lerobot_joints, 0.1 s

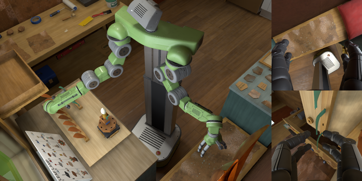R joints 27 23 49 9 9 -139 24, 387 -543 136, -67 -40 -62, 73 -20 -66, 28, tips 18 -22 147, 18 22 147, -18 22 146, -18 -22 147. L joints 65 -44 91 69 133 131 -153, 236 534 190, 8 19 -98, 77 -64 -5, 126, tips 18 74 147, 18 -74 147, -18 -74 147, -18 74 147. Torso joints 811. Base. Camera 911 535 1540, -48 -37 -80, -55 83 -6
{"right_j1.pos": 27.4, "right_j2.pos": 23.5, "right_j3.pos": 48.8, "right_j4.pos": 8.8, "right_j5.pos": 8.8, "right_j6.pos": -138.8, "right_j7.pos": 23.9, "right_grip.pos": 22, "right_thumb_x.pos": 18.4, "right_thumb_y.pos": -21.6, "right_thumb_z.pos": 146.6, "right_index_x.pos": 18.4, "right_index_y.pos": 22.2, "right_index_z.pos": 146.5, "right_middle_x.pos": -18.4, "right_middle_y.pos": 22.1, "right_middle_z.pos": 146.2, "right_ring_x.pos": -18.4, "right_ring_y.pos": -21.8, "right_ring_z.pos": 146.6, "left_j1.pos": 65.4, "left_j2.pos": -44.5, "left_j3.pos": 90.6, "left_j4.pos": 69.5, "left_j5.pos": 132.7, "left_j6.pos": 130.5, "left_j7.pos": -152.8, "left_grip.pos": 100, "left_thumb_x.pos": 18.4, "left_thumb_y.pos": 74.0, "left_thumb_z.pos": 146.6, "left_index_x.pos": 18.4, "left_index_y.pos": -74.1, "left_index_z.pos": 146.5, "left_middle_x.pos": -18.4, "left_middle_y.pos": -74.1, "left_middle_z.pos": 146.5, "left_ring_x.pos": -18.4, "left_ring_y.pos": 74.1, "left_ring_z.pos": 146.5, "t1.pos": 811.4, "forward.pos": 0.0, "left.pos": 0.0, "turn_left.pos": 0.0}

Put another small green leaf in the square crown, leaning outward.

{"right_j1.pos": 27.5, "right_j2.pos": 22.7, "right_j3.pos": 49.3, "right_j4.pos": 9.0, "right_j5.pos": 9.0, "right_j6.pos": -138.6, "right_j7.pos": 23.5, "right_grip.pos": 17, "right_thumb_x.pos": 18.4, "right_thumb_y.pos": -16.6, "right_thumb_z.pos": 146.6, "right_index_x.pos": 18.4, "right_index_y.pos": 17.2, "right_index_z.pos": 146.5, "right_middle_x.pos": -18.4, "right_middle_y.pos": 18.1, "right_middle_z.pos": 146.2, "right_ring_x.pos": -18.4, "right_ring_y.pos": -16.8, "right_ring_z.pos": 146.6, "left_j1.pos": 65.4, "left_j2.pos": -44.5, "left_j3.pos": 90.6, "left_j4.pos": 69.5, "left_j5.pos": 132.7, "left_j6.pos": 130.5, "left_j7.pos": -152.8, "left_grip.pos": 100, "left_thumb_x.pos": 18.4, "left_thumb_y.pos": 74.0, "left_thumb_z.pos": 146.6, "left_index_x.pos": 18.4, "left_index_y.pos": -74.1, "left_index_z.pos": 146.5, "left_middle_x.pos": -18.4, "left_middle_y.pos": -74.1, "left_middle_z.pos": 146.5, "left_ring_x.pos": -18.4, "left_ring_y.pos": 74.1, "left_ring_z.pos": 146.5, "t1.pos": 811.3, "forward.pos": 0.0, "left.pos": 0.0, "turn_left.pos": 0.0}
